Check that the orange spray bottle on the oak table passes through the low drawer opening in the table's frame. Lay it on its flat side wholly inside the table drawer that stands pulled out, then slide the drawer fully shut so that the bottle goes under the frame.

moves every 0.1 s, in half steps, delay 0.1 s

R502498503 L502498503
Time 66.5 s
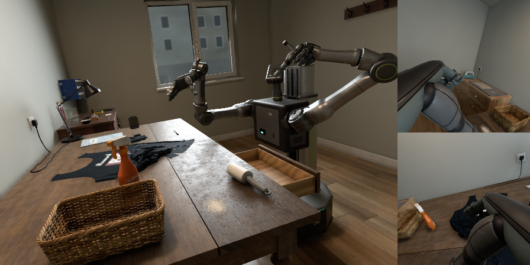C515 R473528566501564423400496495114t518487647i525624648m505625649r485625645l467623622e498575639 L586507495423549459480543588114t518513647i525376648m505376649r485375645l467377622e697521512

R502494503 L502492503
R501482502e502484499 L502480503e498484497
R500464503e500468500 L501464504e498466497
R501444504e500448500 L501446504e497448500
R501432504e500436500 L501432504e499436508
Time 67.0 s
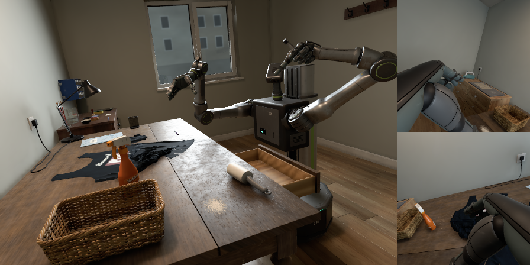C515 R473525566501564423400496495114t518487647i525624648m505625649r485625645l467623622e498570639 L586503495423549459481543588114t518513647i525376648m505376649r485375645l467377622e697516512

R502430503e500434500 L501430502e499436506
R502436503e502440499 L501436502e498440501
R501442502e502446499 L501444502e496446495
R501446502e502450499 L501446502e496448495
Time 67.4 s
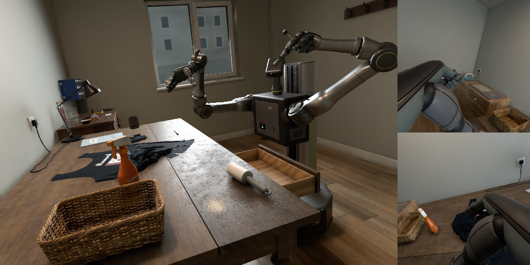C515 R474514566501564423400496495114t518487647i525624648m505625649r485625645l467623622e498560639 L586493495424550459481543588114t518513647i525376648m505376649r485375645l467377622e697506514

R501446502e502450499 L501446504e498448497
R502446503e502450499 L501444504e496448495
R502452503e500458497 L501452504e494452487
R502468503e500472497 L502468503e491464479
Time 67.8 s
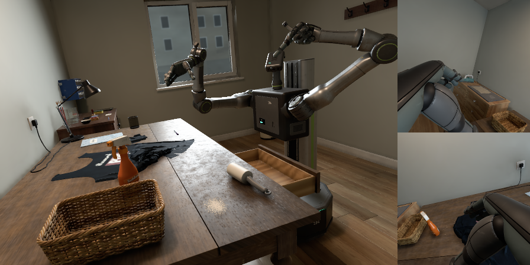C515 R473506566501564423400496495114t518487647i525624648m505625649r485625645l467623622e498552639 L586484495423550459481543588114t518513647i525376648m505376649r485375645l467377622e697498513

hold
hold
hold
R501496504
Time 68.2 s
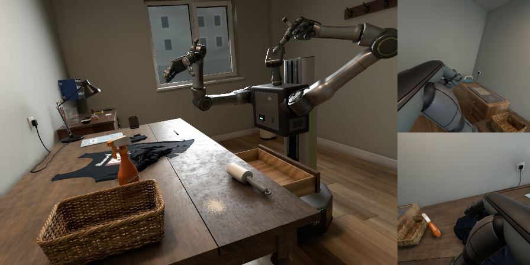C515 R474503566501564423400496495114t518487647i525624648m505625649r485625645l467623622e498550639 L586482495423549459481543588114t518513647i525376648m505376649r485375645l467377622e697496511

hold
hold
L500496503
L496496501
L486498498500502500500
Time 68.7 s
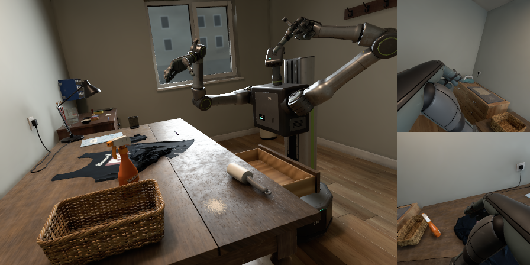C515 R473503566501564423400496495114t518487647i525624648m505625649r485625645l467623622e498550639 L586482495423549459481543588114t518513647i525376648m505376649r485375645l467377622e697495512

L472502494502506499500
L457506488503510500500
L441510480504512499500
L428516473506514501500
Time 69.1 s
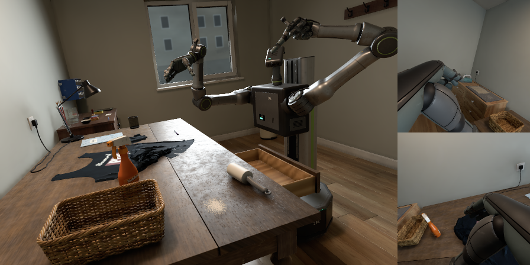C515 R473503566501564423400496495114t518487647i525624648m505625649r485625645l467623622e498550639 L581483493422550462484542589114t518513647i525376648m505376649r485375645l467377622e693495509

L418522467507516499500
L410528464508518501500
L407536459508518501500
L405544457508518501500
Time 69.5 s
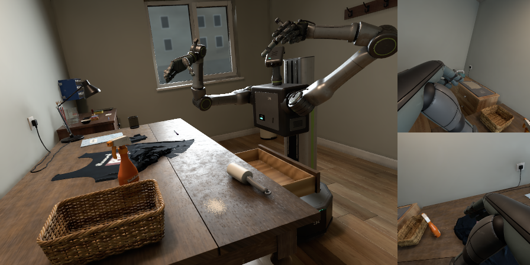C515 R473503566501564423400496495114t518487647i525624648m505625649r485625645l467623622e498550639 L567487488420552471492538592114t518513647i525376648m505376649r485375645l467377622e685494502

L409550455511516501500
L413554454511516501500
L421556455511514501500
L430556456511514501500
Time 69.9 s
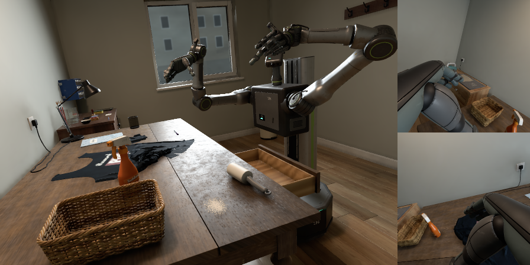C515 R473503566501564423400496495114t518487647i525624648m505625649r485625645l467623622e498550639 L551495481418554482501533594114t518513647i525376648m505376649r485375645l467377622e676496495

L441554460510512503500
L453550466508510501500
L463542473507506502500
L475530481506504501500
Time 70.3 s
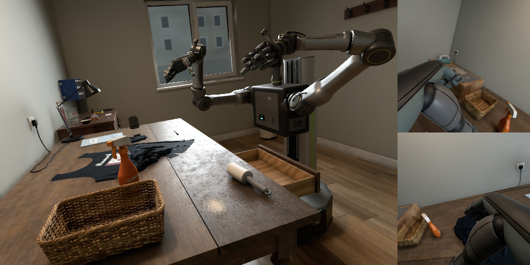C515 R473503566501564423400496495114t518487647i525624648m505625649r485625645l467623622e498550639 L541504475417554491508527596114t518513647i525376648m505376649r485375645l467377622e670500488

L487518490
hold
hold
hold
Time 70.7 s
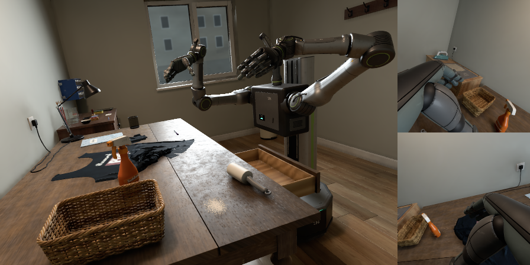C515 R473503566501564423400496495114t518487647i525624648m505625649r485625645l467623622e498550639 L539507473416554493509525596114t518513647i525376648m505376649r485375645l467377622e669501487

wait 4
L504496505
L504494505
hold
hold
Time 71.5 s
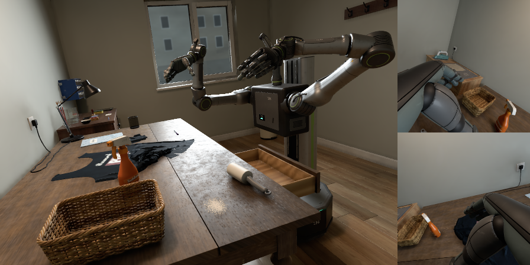C515 R473503566501564423400496495114t518487647i525624648m505625649r485625645l467623622e498550639 L539507473416554493509525596114t518513647i525376648m505376649r485375645l467377622e669501488

hold
L504498502
hold
L502500503
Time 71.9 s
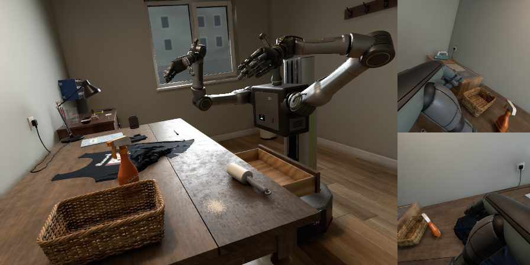C515 R473503566501564423400496495114t518487647i525624648m505625649r485625645l467623622e498550639 L539507473416554493509525596114t518513647i525376648m505376649r485375645l467377622e669501487

L496502498500502500500
L485510494501504502500
L475518484502508503500
L464528477504510505500
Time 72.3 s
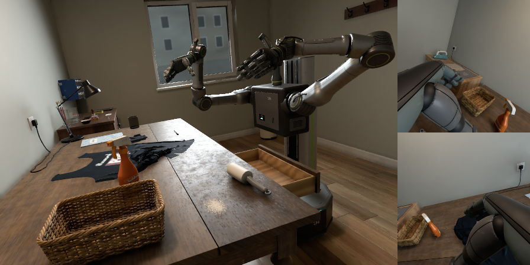C515 R473503566501564423400496495114t518487647i525624648m505625649r485625645l467623622e498550639 L537509472416554495510525596114t518513647i525376648m505376649r485375645l467377622e668501487

L459538471504512505500
L458544469504512505500
L462544471505512503500
L469542476504512502500
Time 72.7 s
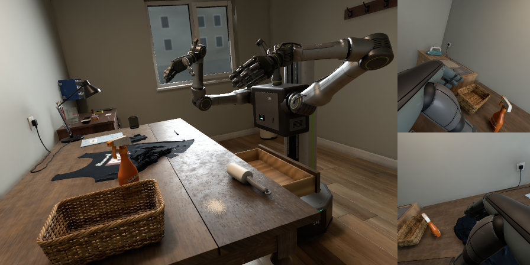C515 R473503566501564423400496495114t518487647i525624648m505625649r485625645l467623622e498550639 L529515468415552503517523596114t518513647i525376648m505376649r485375645l467377622e665503484

L478534482504508502500
L489522489501506502500
hold
hold
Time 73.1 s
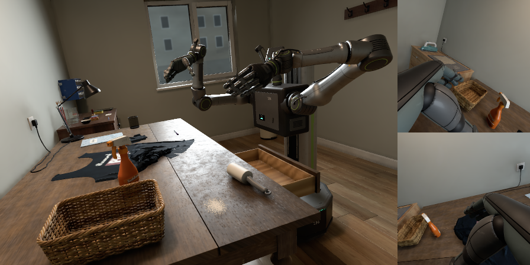C515 R473503566501564423400496495114t518487647i525624648m505625649r485625645l467623622e498550639 L526520465415551507521521596114t518513647i525376648m505375649r485375645l467377622e663504483

hold
hold
L524476517497494500500
L545456531496488498500
L562438543495484497500
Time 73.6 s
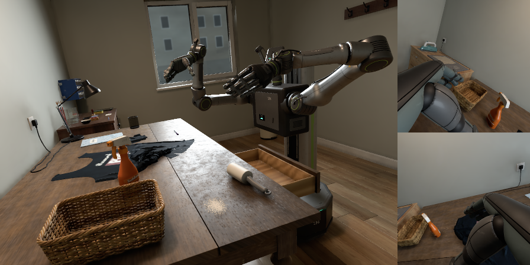C515 R473503566501564423400496495114t518487647i525624648m505625649r485625645l467623622e498550639 L527519466414552505519522596114t518513647i525376648m505375649r485375645l467377622e664507482

L559442543495486497500
L530474522496496498500
L499510496500504500500
L480530478504508502500e457610432
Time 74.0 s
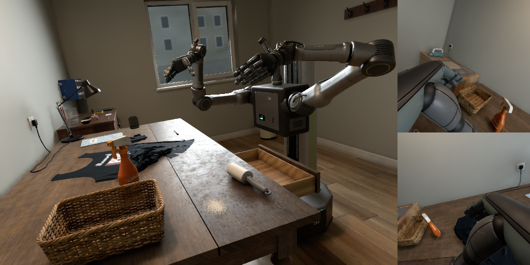C515 R474503566501564423400496495114t518487647i525624648m505625649r485625645l467623622e498550639 L535511471415553498513524596114t518513647i525376648m505375649r485375645l467377622e665512479

L474530480504508502500e435634424
L476522489504508502500e434624435
L477518493501506502500e444594455
L479518493501506502500e455566469
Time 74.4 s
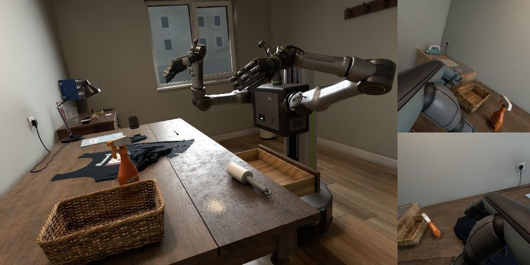C515 R473503565501564423400496495114t518487647i525624648m505625649r485625645l467623622e498550639 L531516467415552504517522596114t518513647i525376648m505375649r485375645l467377622e656530469

L480518490e466554479
L473524485503506500500e452568474
L457534478506506501500
L441544473506508501500
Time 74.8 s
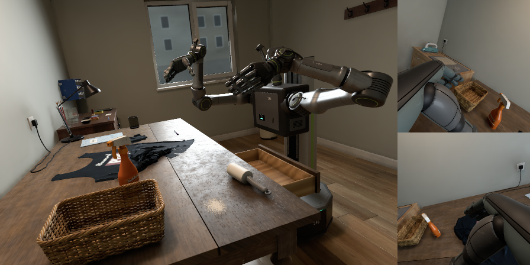C515 R474503566501564423400496495114t518487647i525624648m505625649r485625645l467623622e498550639 L527520465415552507520521596114t518513647i525376648m505375649r485375645l467377622e649540465

L424552471506508501500
L414554471507506499500
L404556471508504501500
L389558473510502500500
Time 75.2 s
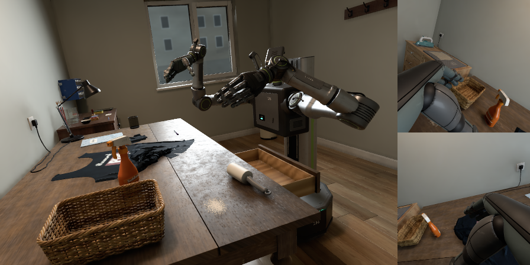C515 R473503566501564423400496495114t518487647i525624648m505625649r485625645l467623622e498550639 L514528460415552512524517595114t518513647i525376648m505375649r485375645l467377622e630560462

L378560474510502500500
L365562474509500498500
L356564476510498497500
L351562479510496497500
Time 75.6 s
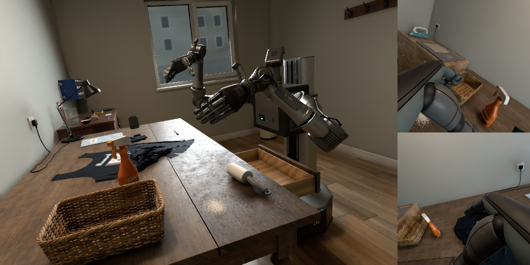C515 R473503566501564423400496495114t518487647i525624648m505625649r485625645l467623622e498550639 L495538455416552517526512596114t518513647i525376648m505375649r485375645l467377622e603577467

L348562482512494499500
L348560485510492500500
L349558486510492500500
L362552489508490501500
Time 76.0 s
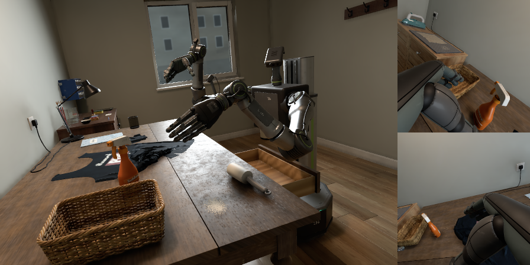C515 R473503566501564423400496495114t518487647i525624648m505625649r485625645l467623622e498550639 L470548452416552519525505597114t518513647i525376648m505375649r485375645l467377622e579584480

L380546493507490502500
L406536497
L432524498502492503500
L460512498
